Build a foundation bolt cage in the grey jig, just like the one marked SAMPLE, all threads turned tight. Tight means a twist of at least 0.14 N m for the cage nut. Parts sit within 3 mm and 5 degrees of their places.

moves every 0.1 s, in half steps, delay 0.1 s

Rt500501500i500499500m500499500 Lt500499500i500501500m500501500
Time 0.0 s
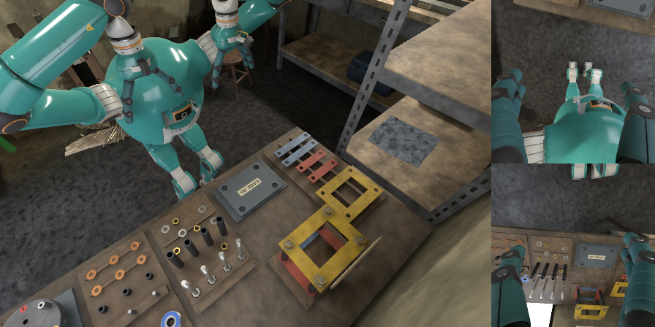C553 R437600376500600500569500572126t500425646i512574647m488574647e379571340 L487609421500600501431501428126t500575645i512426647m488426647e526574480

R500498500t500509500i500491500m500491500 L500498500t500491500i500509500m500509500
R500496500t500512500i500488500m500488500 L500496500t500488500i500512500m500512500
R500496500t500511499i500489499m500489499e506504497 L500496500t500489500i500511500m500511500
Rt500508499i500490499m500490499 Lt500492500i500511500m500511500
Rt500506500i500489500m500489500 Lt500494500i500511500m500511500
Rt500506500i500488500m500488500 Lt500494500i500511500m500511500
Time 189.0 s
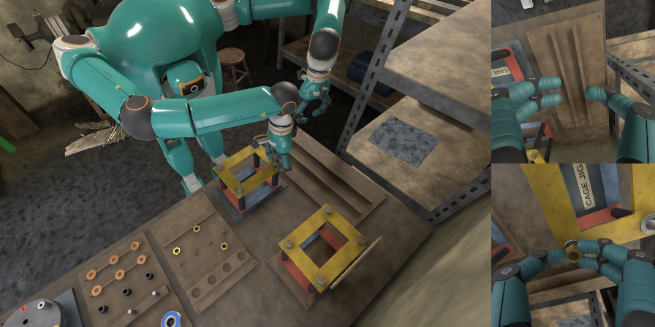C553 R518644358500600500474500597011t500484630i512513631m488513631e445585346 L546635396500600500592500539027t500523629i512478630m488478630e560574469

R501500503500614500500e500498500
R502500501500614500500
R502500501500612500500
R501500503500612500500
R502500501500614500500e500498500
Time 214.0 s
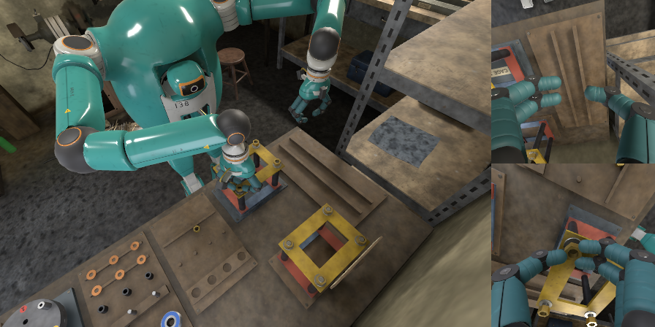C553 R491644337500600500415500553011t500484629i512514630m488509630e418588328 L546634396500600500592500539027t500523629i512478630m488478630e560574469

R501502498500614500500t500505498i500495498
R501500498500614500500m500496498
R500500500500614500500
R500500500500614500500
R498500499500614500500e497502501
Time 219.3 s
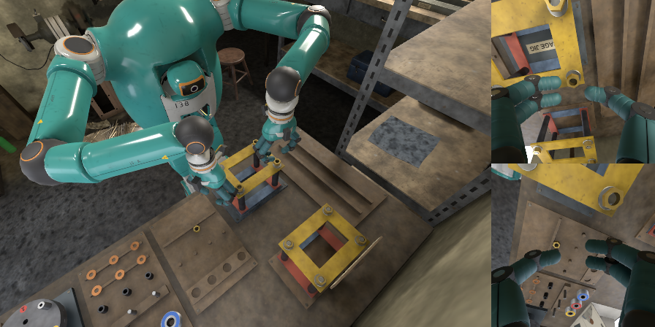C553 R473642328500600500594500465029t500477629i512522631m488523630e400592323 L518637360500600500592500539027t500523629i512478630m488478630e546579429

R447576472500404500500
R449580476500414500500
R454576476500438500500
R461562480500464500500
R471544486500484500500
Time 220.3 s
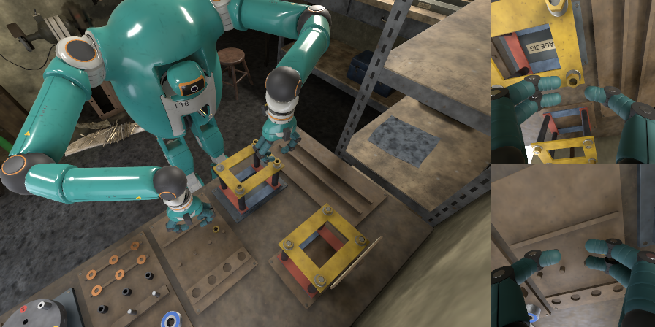C553 R456666320500600500592500540029t500477629i512522631m488523630e382601324 L518637360500600499592500539027t500523629i512478630m488478630e546579429

R507498499500476500500
R514500499500450500500
R519500499500428500500
R521500500500414500500
R522500501498408499500e524488498
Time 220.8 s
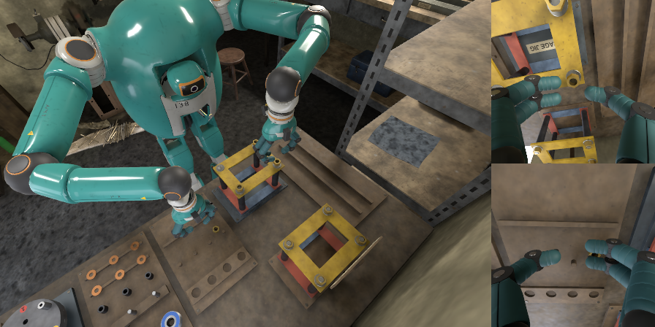C553 R459666320500600500568500574029t500477629i512522631m488523630e385601323 L518637360500600500592500539027t500523629i512478630m488478630e546579429

R522500501498406499500
R523498499500406500500
R522500501499406502500
R525500500500406500500
R523500499500410500500
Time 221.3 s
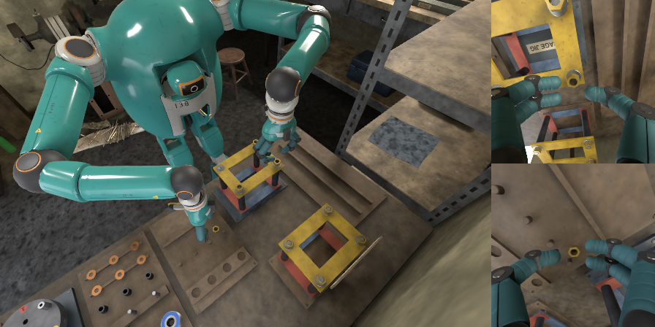C553 R465666320500600500486500599029t500477629i512522631m488523630e391599323 L518637360500600500592500539027t500523629i512478630m488478630e546579429

R518500501500422500500
R513500501500438500500
R509500500500464500500
hold
hold
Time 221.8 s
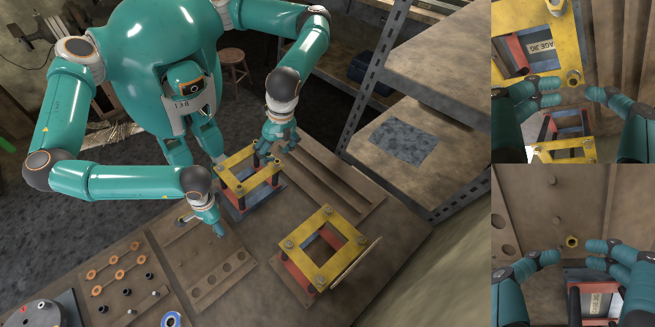C553 R470666320500600500436500577029t500477629i512522631m488523630e396598324 L518637360500600500592500539027t500523629i512478630m488478630e546579429

hold
R503516499500508500500
R504534500500514500500
R504542500500514500500
R506538501498512499500
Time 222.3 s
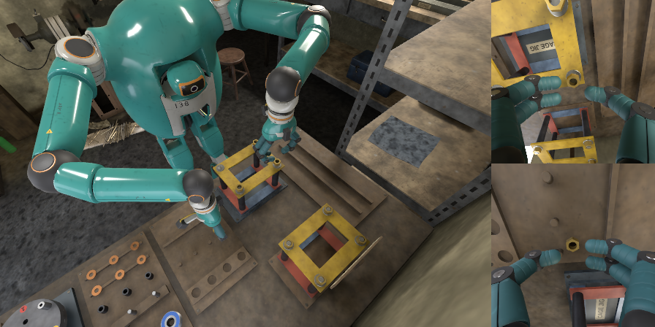C553 R470671320500600500441499581029t500477629i512522631m488523630e397600324 L518637360500600500592500539027t500523629i512478630m488478630e546579429

R502532501
R500526500500502500500
R500514500
hold
R500500500
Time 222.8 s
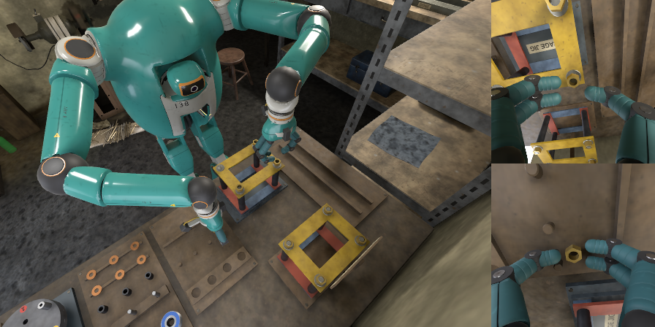C553 R471678320500600500445500583029t500477629i512522631m488523630e398605325 L518637360500600499592500539027t500523629i512478630m488478630e546579429

Rt500506500i500495500m500496500
Rt500507500m500495500
Ri500495500m500495500
Ri500495500m500495500
Rt500502500i500495500m500495500
Rt500502500i500495500m500495500
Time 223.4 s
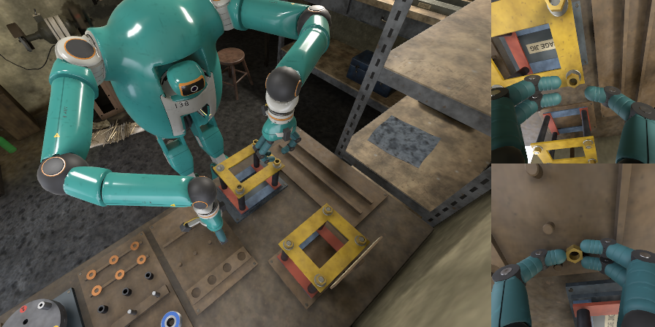C553 R471678320500600500445500583016t500483630i512516631m488517630e398605325 L518637360500600500592500539027t500523629i512478630m488478630e546579429

Rt500498500i500495500m500495500
Rt500500499i500499499m500500499
Rt500502498i500499498m500499499
Rt500506497i500498498m500499498
Rm500498499
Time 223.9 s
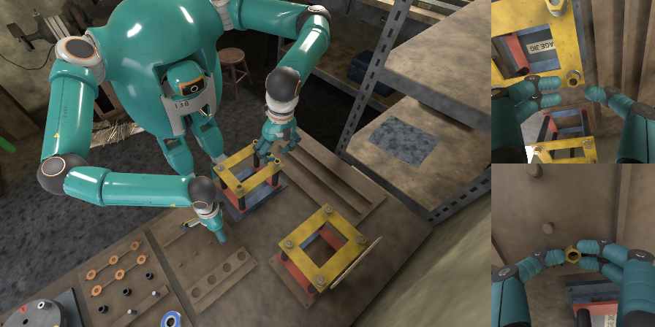C553 R471678320500600500445500583013t500483629i512513630m488514630e398605325 L518637360500600500592500539027t500523629i512478630m488478630e546579429

Ri500496499m500496499
hold
Rm500495498
Rt500504499i500496498
hold
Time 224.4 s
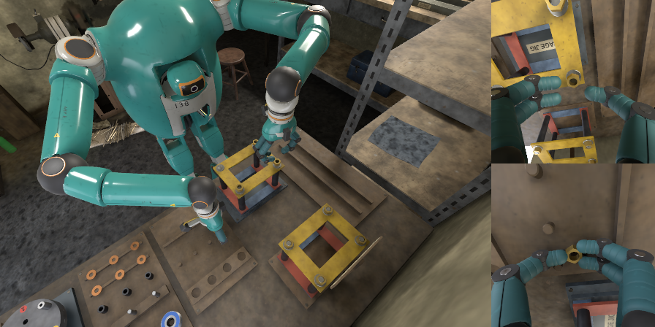C553 R471678320500600500445500583011t500485628i512512631m488514631e398605325 L518637360500600499592500539027t500523629i512478630m488478630e546579429

R500490500
R501478503e498482495
R501464507500494500500e498474495
R502452513500486500500
R503430520500478500500
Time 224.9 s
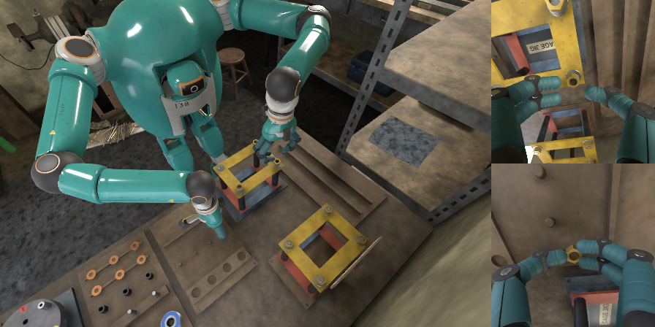C553 R471672321500600500442500581011t500485629i512512631m488514631e398601324 L518637360500600499592500539027t500523629i512478630m488478630e546579429

R502414529502472501500
R505402532500468500500
R505402537500466500500
R505410549502462501500
R506424563502454501500
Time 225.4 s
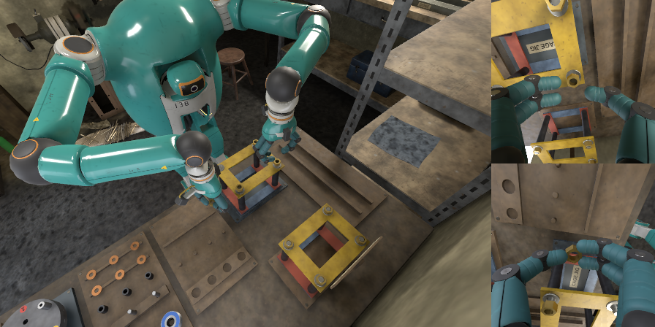C553 R472647330500600500421500561011t500485629i512512631m488514631e397590323 L518637360500600500592500539027t500523629i512478630m488478630e546579429

R509454583500444500500
R510484597500438500500
R511500600502438501500e542498507
R511504591502444501500
R508506568500460500500
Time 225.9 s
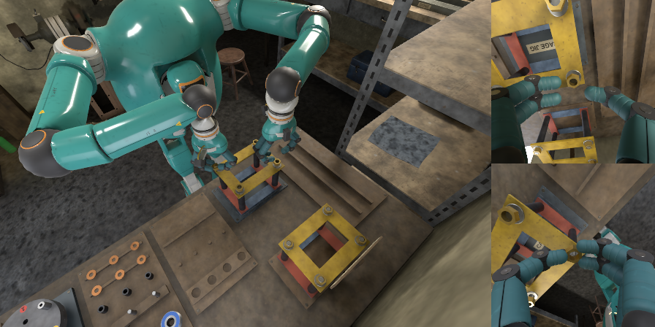C553 R474639354500600500401500512011t500485629i512512631m488514631e405585324 L518637360500600500592500539027t500523629i512478630m488478630e546579429

R505504544500474500500
R502502522500486500500
hold
hold
hold
R503504483 L501512498500482500500
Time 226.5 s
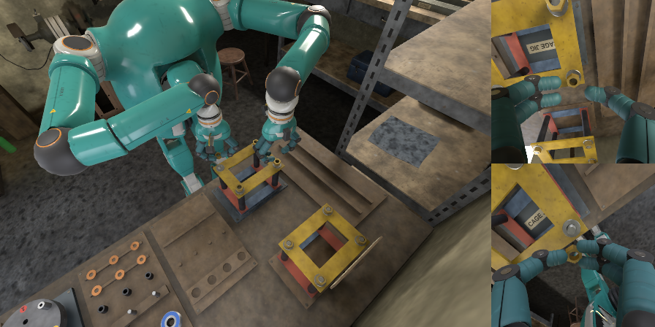C553 R475640362500600500400500494011t500485629i512512631m488514631e411586325 L518637360500600499592500539027t500523629i512478630m488478630e546579429

R504508468 L503524495500466500500
R502512467 L503528495500466500500
R502514476 L505526496500474500500
R501514489m500494497 L503524499500486500500
R501512498500508500500 L500520500
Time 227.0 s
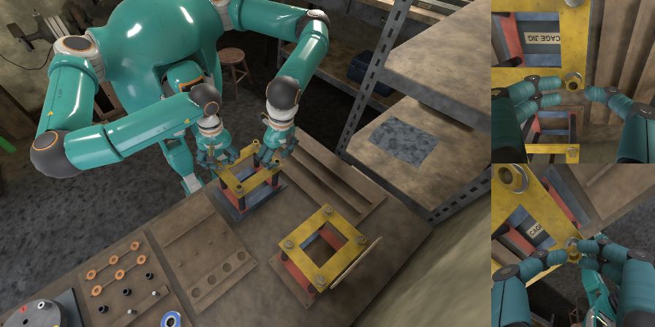C553 R476642356500600500400500494011t500485629i512512631m488514631e408587325 L519642359500600500581500559027t500523629i512478630m488478630e546581428

R499506502500546500500 L500512500
R499504502500588500500
R499504502500608500500
R499504502500612500500
R499504502500612500500e500502500
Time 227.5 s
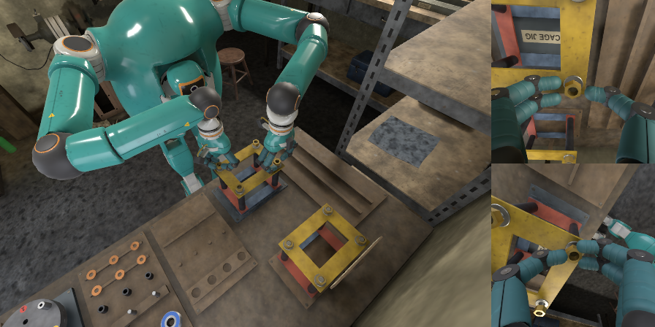C553 R475644356500600500412500547011t500485629i512512631m488513630e408589325 L519645359500600500580500561027t500523629i512478630m488478630e546583428

R501504503500612500500
R501504503500612500500
R501504503500612500500
R501504503500612500500
R501500503501612498500
